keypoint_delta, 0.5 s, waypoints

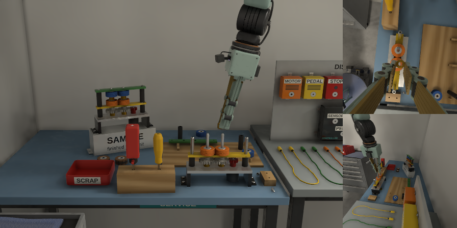R 180 370 1154, -22 98 2, 4 -1 100, 21. Camera 563, 0 29 96, 100 0 0

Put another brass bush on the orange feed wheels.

R506509495502500504499502485
